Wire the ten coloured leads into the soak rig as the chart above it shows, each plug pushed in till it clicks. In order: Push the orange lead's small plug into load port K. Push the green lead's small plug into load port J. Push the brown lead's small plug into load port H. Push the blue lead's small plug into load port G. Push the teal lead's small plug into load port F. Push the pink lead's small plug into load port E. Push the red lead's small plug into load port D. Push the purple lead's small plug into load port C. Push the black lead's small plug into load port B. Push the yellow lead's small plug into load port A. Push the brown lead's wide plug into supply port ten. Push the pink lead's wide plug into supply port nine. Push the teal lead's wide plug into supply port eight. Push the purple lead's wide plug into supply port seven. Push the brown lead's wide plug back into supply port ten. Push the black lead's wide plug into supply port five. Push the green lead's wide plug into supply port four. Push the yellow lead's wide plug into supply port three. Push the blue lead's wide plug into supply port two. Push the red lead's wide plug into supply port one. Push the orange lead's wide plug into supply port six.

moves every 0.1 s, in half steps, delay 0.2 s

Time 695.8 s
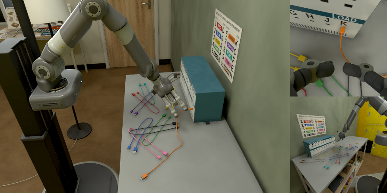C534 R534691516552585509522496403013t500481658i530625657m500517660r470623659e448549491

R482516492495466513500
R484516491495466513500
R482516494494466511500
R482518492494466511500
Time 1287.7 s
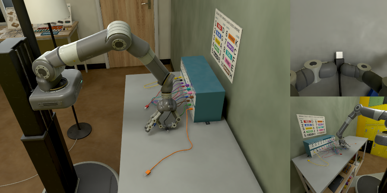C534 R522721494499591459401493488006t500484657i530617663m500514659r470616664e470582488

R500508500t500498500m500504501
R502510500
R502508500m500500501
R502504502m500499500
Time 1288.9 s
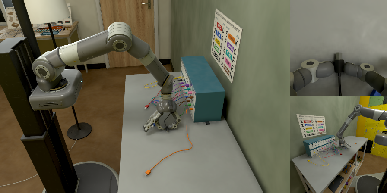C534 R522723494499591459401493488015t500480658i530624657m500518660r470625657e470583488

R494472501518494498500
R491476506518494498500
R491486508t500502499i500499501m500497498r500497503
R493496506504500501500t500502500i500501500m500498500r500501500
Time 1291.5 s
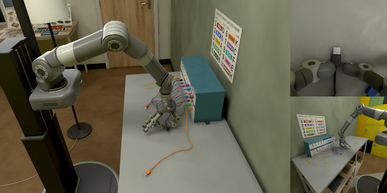C534 R521721496501596473401497485010t500482657i530625657m500516660r470624657e467579479

R506504499
R506504499498502500500
R504506499492504502500t500498502
R500508502488504501500
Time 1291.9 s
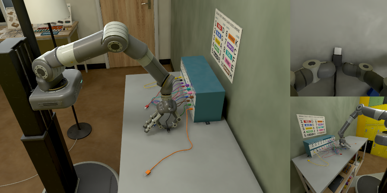C534 R522721495501596473401497485010t500483657i530625657m500516660r470624657e468580479

R498510502484504501500t500497503
R498510502484504503500
R498510500490502502500t500496504
hold
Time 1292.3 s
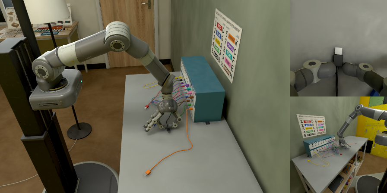C534 R523721495500594465401495488009t500484656i530625657m500516660r470624657e469582485

Rt500495505
hold
Rt500494505
R498504498504500499500
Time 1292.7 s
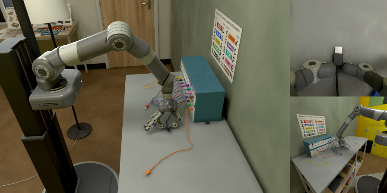C534 R523722496499592461401495489009t500483656i530625657m500516660r470624657e470582488

R496498499507498496500
R496498499505498497500t500494505
R498498498
R499500496
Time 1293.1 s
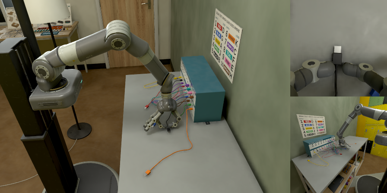C534 R522721496502593464401497488012t500481659i530625657m500516660r470624657e469581486

R502502491
R502502489t500498501
R500502490t500499501
R501502494t500499500
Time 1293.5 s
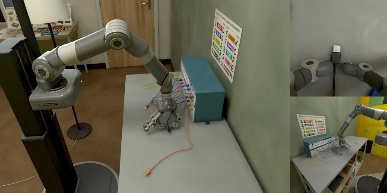C534 R523720495502593464401497488014t500479660i530625657m500516660r470624657e469580485

Rt500501500
Rt500501499
Rt500501499
Rt500502499
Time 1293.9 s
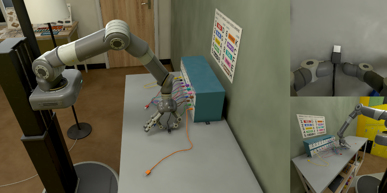C534 R523721494502593464401497488013t500479660i530625657m500516660r470624657e469580485

Rt500502499
hold
R500498500t500501499
R500494500
R500494500
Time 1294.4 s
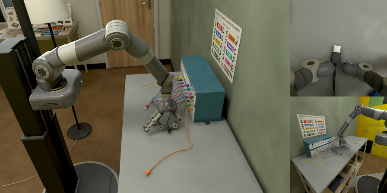C534 R523721494501593464401497488011t500481659i530625657m500516660r470624657e469580485

hold
hold
hold
hold
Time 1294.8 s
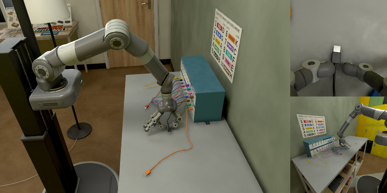C534 R523720494501593464401497488011t500482658i530625657m500516660r470624657e468579485

R499498496
R500498492
R502500489
R504500489
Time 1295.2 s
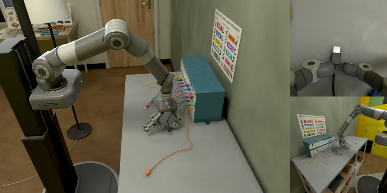C534 R523720493501593464401497488011t500482658i530625657m500516660r470624657e468579485

R503500493
hold
hold
hold
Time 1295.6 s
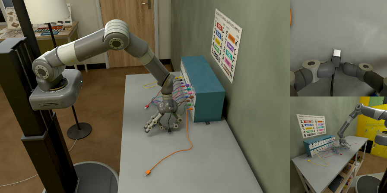C534 R523720491501593464401497488011t500482658i530625657m500516660r470624657e468579483

R506502501495522503500
R513504501489540506500
R511510504493530506500
R502512502
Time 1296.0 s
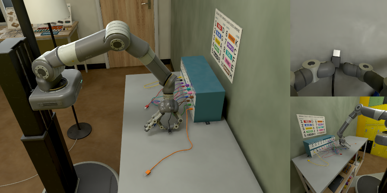C534 R524720491496592462400495499011t500482658i530625657m500516660r470624657e469581485

R498510498
R498514498
hold
Rt500498503
